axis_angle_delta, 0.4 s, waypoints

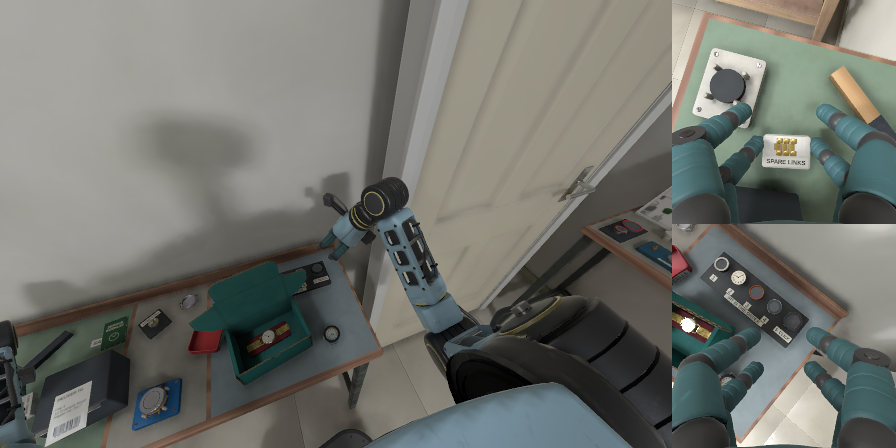R 483 -242 1050, 44 26 -86, 50 -87 0, 40, tips 19 -28 131, 19 28 131, -19 28 131, -19 -28 131. L 536 496 901, -4 49 -87, 100 8 0, 57, tips 19 36 131, 19 -37 131, -19 -27 134, -19 33 132. Base. Camera 125 -41 1519, 62 -36 -70, -51 -86 0

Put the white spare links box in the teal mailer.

right position: -0.1 0.0 0.0; gripper: 4.0; thumb: 0.0 0.0 0.0; index: 0.0 0.0 0.0; middle: 0.0 0.0 0.0; ring: 0.0 0.0 0.0
left position: -2.6 -6.7 7.4; rotation: -0.04 0.03 -1.00 12.7; gripper: 5.7; thumb: 0.0 0.0 0.0; index: 0.0 0.0 0.0; middle: 0.0 1.3 -0.2; ring: 0.0 -1.2 -0.2
base: 0.0 0.0 0.0
